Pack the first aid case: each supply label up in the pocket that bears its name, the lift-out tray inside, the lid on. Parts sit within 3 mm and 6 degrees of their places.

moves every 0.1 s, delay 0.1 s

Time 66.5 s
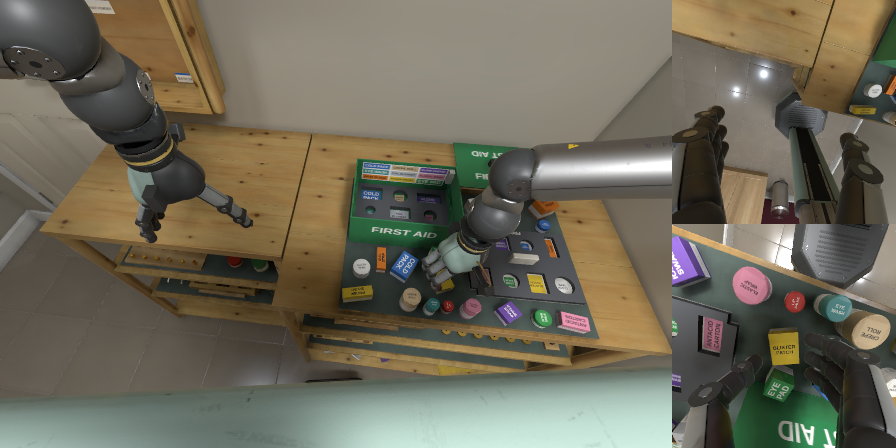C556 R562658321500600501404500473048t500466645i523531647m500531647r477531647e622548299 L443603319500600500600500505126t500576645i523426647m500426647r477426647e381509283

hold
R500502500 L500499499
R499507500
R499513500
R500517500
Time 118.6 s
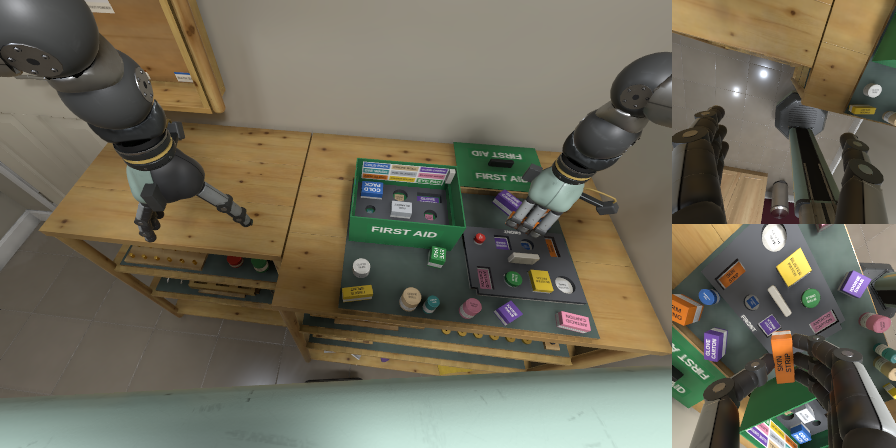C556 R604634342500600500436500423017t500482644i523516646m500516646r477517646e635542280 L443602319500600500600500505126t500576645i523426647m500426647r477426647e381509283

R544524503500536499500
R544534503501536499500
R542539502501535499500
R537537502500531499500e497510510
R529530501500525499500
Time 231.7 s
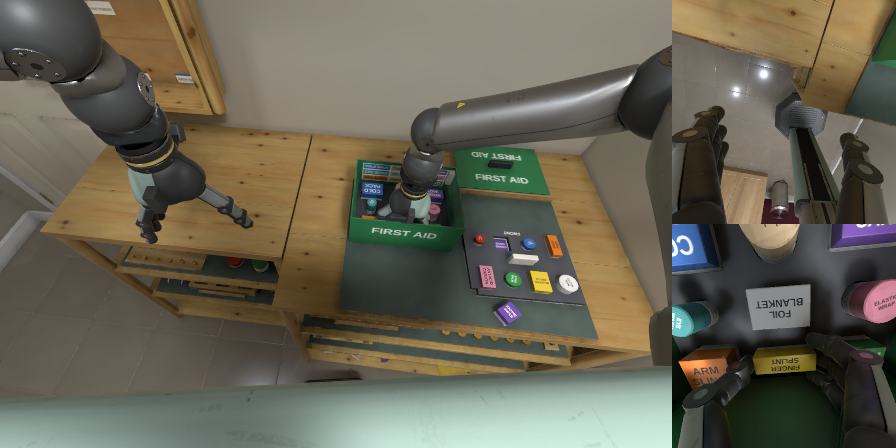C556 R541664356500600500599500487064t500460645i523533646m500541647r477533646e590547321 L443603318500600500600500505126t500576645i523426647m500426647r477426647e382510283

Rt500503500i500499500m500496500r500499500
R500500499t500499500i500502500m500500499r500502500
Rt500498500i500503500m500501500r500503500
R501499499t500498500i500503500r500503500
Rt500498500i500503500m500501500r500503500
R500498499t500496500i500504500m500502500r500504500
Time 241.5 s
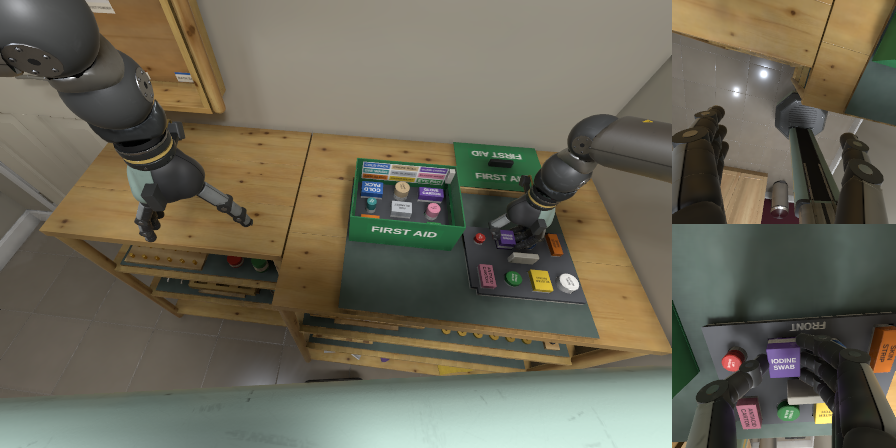C556 R607662349501600500600499491030t500476644i523522646m500524646r477523646e630554288 L443602319500600500600500505126t500576645i523426647m500426647r477426647e381509283

hold
hold
R500498499
R500496499
R499494499
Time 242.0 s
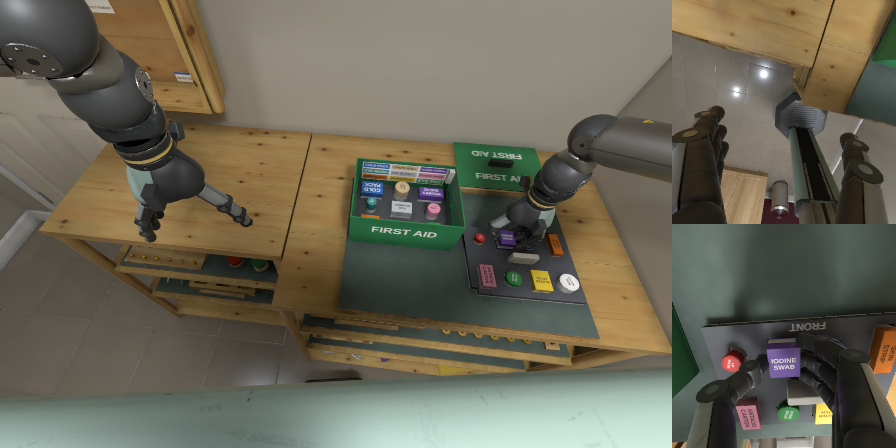C556 R607662348501600500600499491030t500476644i523522646m500524646r477523646e630554288 L443602319500600500600500505126t500576645i523426647m500426647r477426647e381509283

R499493499
R499494499
R499496499
hold
R500498499
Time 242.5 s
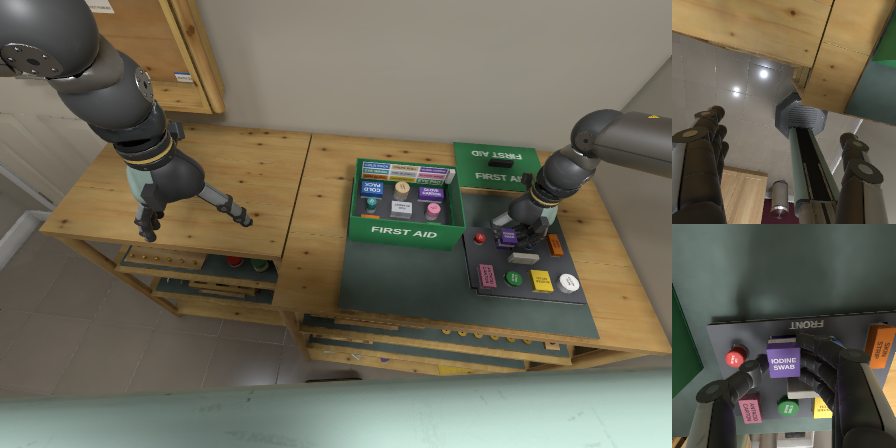C556 R607660348501600500600499491030t500476644i523522646m500524646r477523646e631553287 L443602319500600500600500505126t500576645i523426647m500426647r477426647e381509283

hold
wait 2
R499500498499499501500
R499502498497499501500
R499503499
R499504500
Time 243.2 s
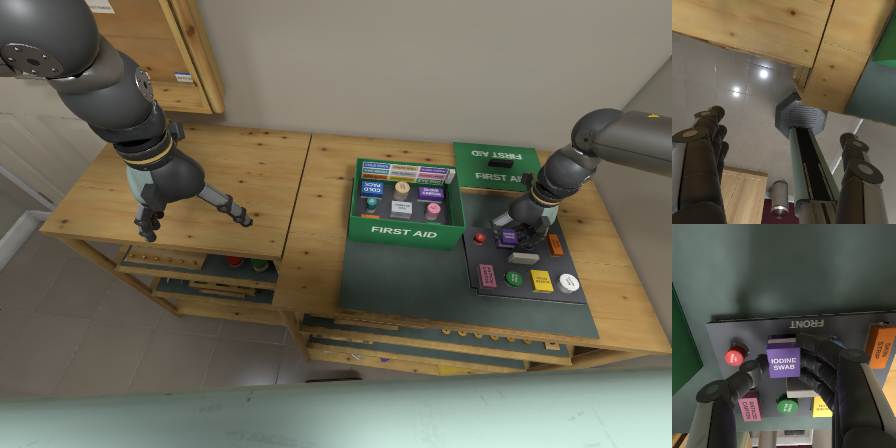C556 R607660348500600498600500492030t500476644i523522646m500524646r477523646e630553288 L443602319500600500600500505126t500576645i523426647m500426647r477426647e381509283

R499504499
R499504498
R499505498
R499505499
R499504499
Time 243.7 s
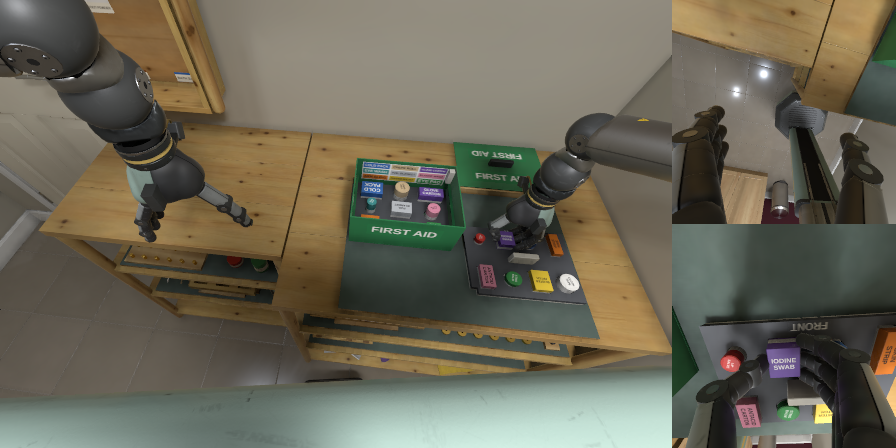C556 R607663348500600498600500492030t500476644i523522646m500524646r477523646e629555289 L443602318500600500600500505126t500576645i523426647m500426647r477426647e381509283

R500502499
R500500499
R499499499
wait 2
R500499499
hold
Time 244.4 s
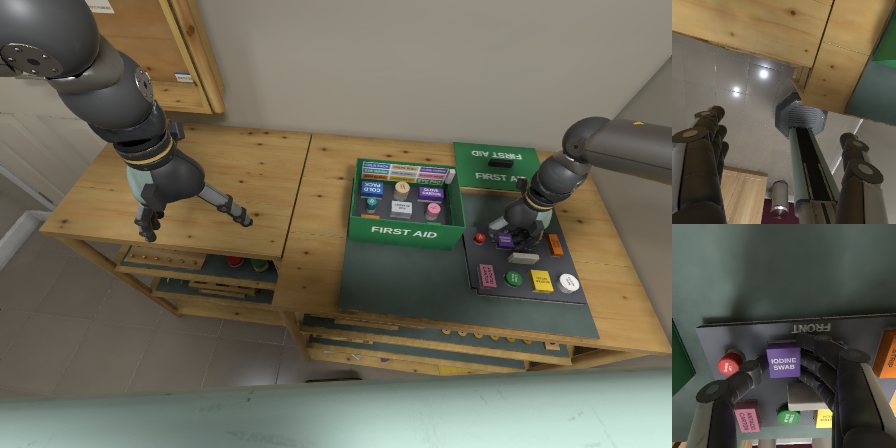C556 R607664348500600498600500492030t500476644i523522646m500524646r477523646e629555290 L443602319500600500600500505126t500576645i523426647m500426647r477426647e381509283

hold
Rt500509497i500495498m500494498r500494498
R500500499t500501500i500499500m500499500r500499500
Rt500499500i500501500m500501500r500501500
R499499499
R499498499t500500499i500502500m500501500r500501500
Ri500502500m500501500r500501500
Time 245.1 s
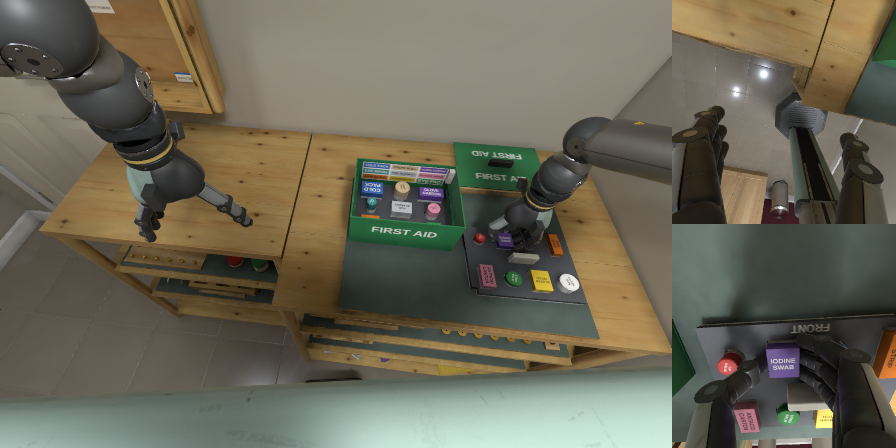C556 R607664348500600498600500492034t500473645i523523646m500525647r477524647e629555290 L443602319500600500600500505126t500576645i523426647m500426647r477426647e381509283

R500498499t500496500i500505500m500505500r500504500
R500496499t500495500i500506500r500505500
R499492499t500495501
R499487499t500498501i500502500
R499480499
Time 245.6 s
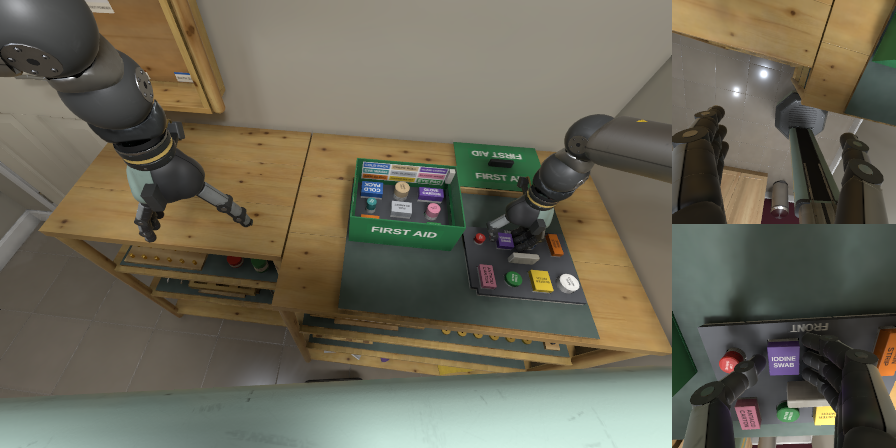C556 R607663348500600498600500492043t500469644i523529646m500530647r477529647e629555289 L443602318500600500600500505126t500576645i523426647m500426647r477426647e381509283

R499476499500502500500
R500481498500508500500
R500490497500515500500
R500496497500523500500
R501498496500530499500
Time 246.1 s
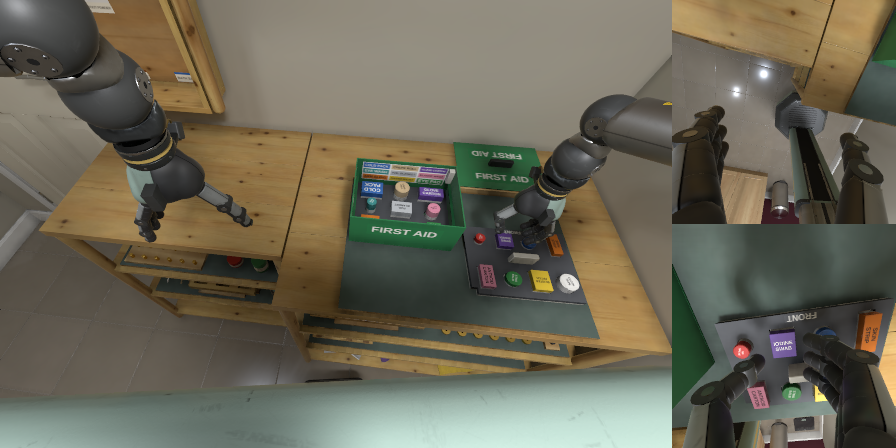C556 R607654348499600498598500480044t500469645i523530646m500530647r477530647e631552287 L443602319500600500600500505126t500576645i523426647m500426647r477426647e381509283

R501499495500533499500
R501499495500535499500
R501499495500535499500
R501499495500535500500
R501499495500535500500e502500499
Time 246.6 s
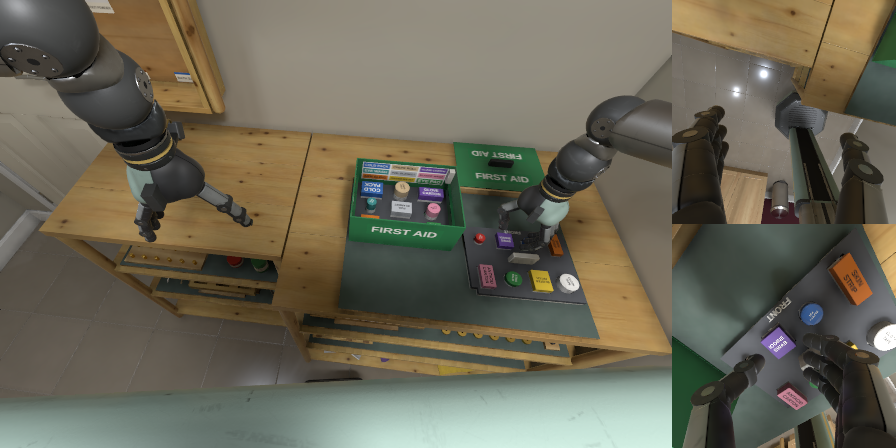C556 R608654346499600498572499431044t500469645i523530646m500530647r477530647e633554284 L443602319500600500600500505126t500576645i523426647m500426647r477426647e381509283

R501499496500535499500
R501499496500535499500
R501499495500536499500
R501499495500535500500
R501498495500535500500
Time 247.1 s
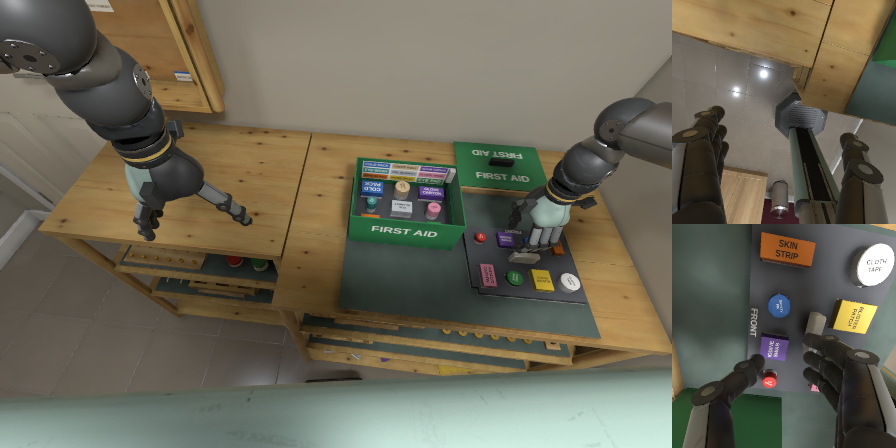C556 R609653344499600498506499400044t500469645i523530646m500530647r477530647e634554281 L443601319500600500600500505126t500576645i523426647m500426647r477426647e381509283

R502499495500535500500
R501499495500536499500
R501499496500536499500e500499500
R501499496500536500500
R501499495500535500500
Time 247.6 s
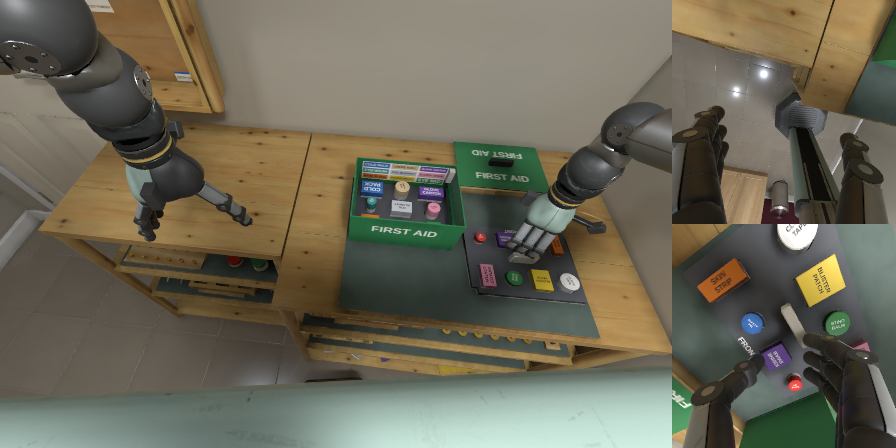C556 R610654342498600499442498418044t500469645i523530646m500530647r477530647e636556279 L443602319500600500600500505126t500576645i523426647m500426647r477426647e381509283

R501500494499535500500
R501498496500535500500
R501499496500535500500
R501499495500535500500
R501499495500535500500
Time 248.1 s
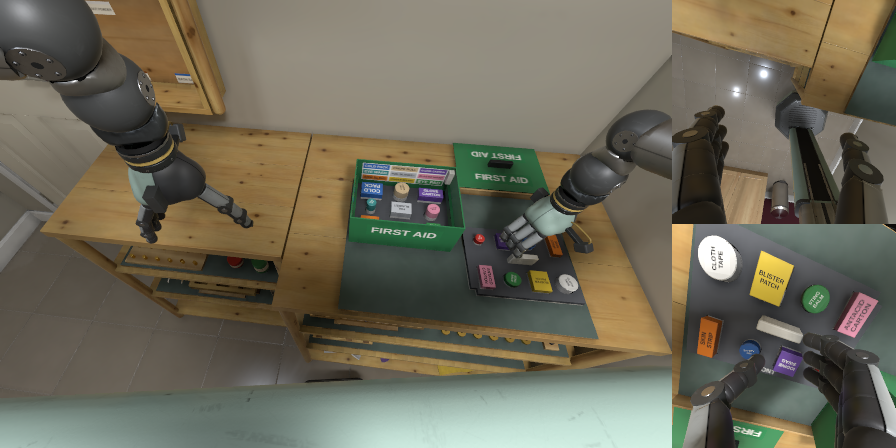C556 R611655340497600500404497473044t500469645i523530646m500530647r477530647e637557276 L443603319500600500600500505126t500576645i523426647m500426647r477426647e381510283

R501499495500536500500
R501498496500536500500
R501499495500535500500
R501499495501535500500
R501499495501535500500
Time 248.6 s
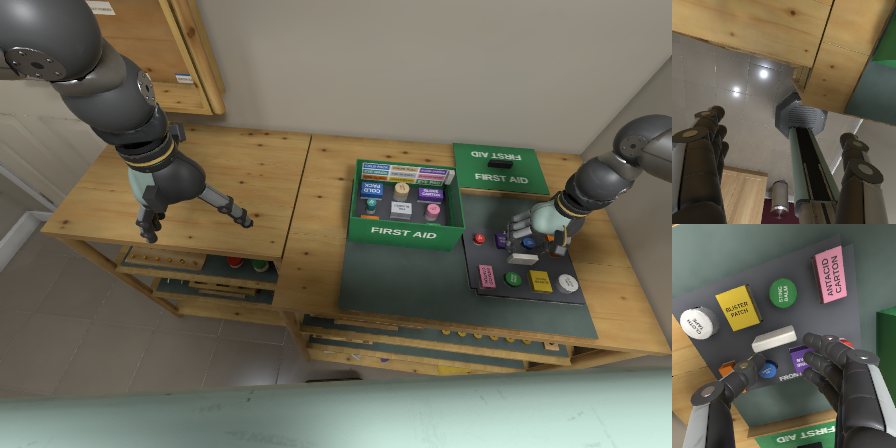C556 R612655338497600502408497540044t500469645i523530646m500530647r477530647e638558273 L443603319500600500600500505126t500576645i523426647m500426647r477426647e381510283

R501499495500535501500e502498497
R501499495500535501500e501498499
R501498496500535500500e501500497
R501499495500536500500e501500497
R500499495501535500500
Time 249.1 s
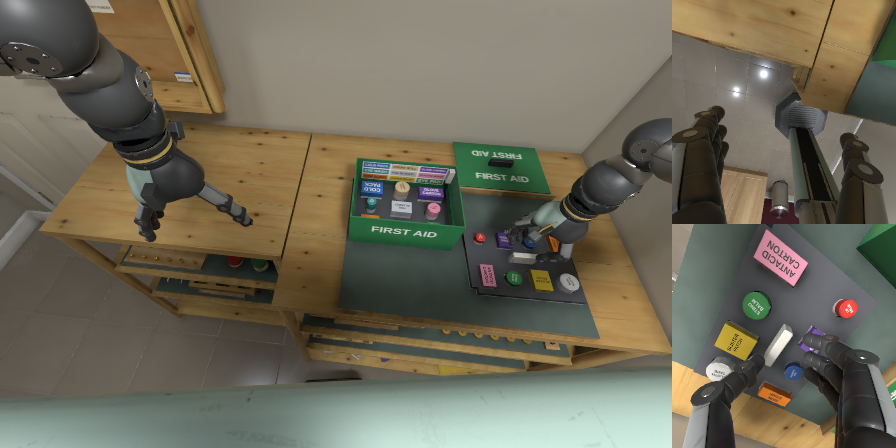C556 R613654336498600503453496588044t500469645i523530646m500530647r477530647e639557270 L443602319500600500600500505126t500576645i523426647m500426647r477426647e381509283

R500499496501531500500
R501500496500526500500
R500500497500519499500
R500500498500511499500
R499499498500505500500
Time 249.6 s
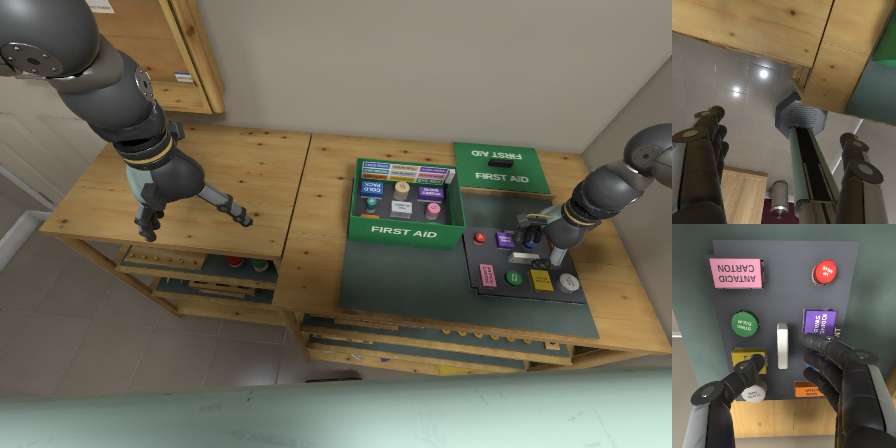C556 R613654335500600504505496600044t500469645i523530646m500530647r477530647e640557268 L443602319500600500600500505126t500576645i523426647m500426647r477426647e381509283

R499499499
R499499499
hold
Rt500502500i500499500m500498500r500498500
R499500499t500505500i500495500m500495500r500495500
R499502499501500500500t500509500i500492500m500491500r500491500
